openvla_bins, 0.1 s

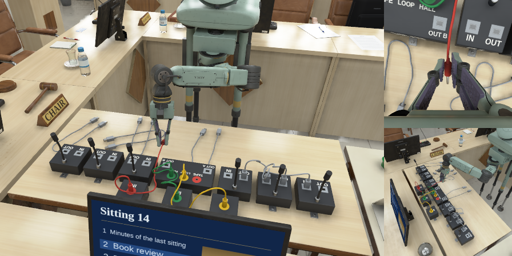R -109 46 1171, -1 94 35, -100 -2 0, 13. Base. Camera 827, 1 -80 -60

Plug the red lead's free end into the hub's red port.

133 126 127 114 128 128 1 128 128 128
